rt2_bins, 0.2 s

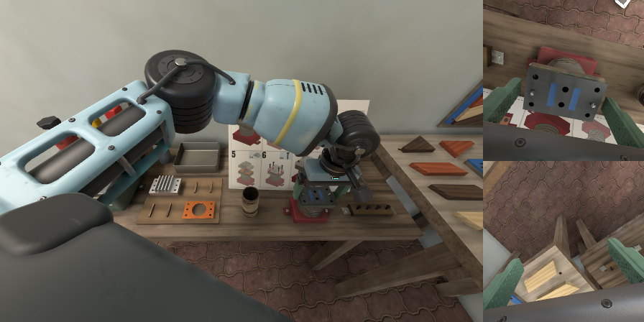R 387 -409 1056, 1 1 -100, 0 100 1, 110. L 512 -53 884, 1 0 -100, -41 91 0, 105. Base. Head 24 47. Camera 192 32 1296, 62 28 -73, 41 -91 0

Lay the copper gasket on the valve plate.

0 128 128 128 128 128 128 0 128 128 136 128 128 128 13 128 128 128 128 128
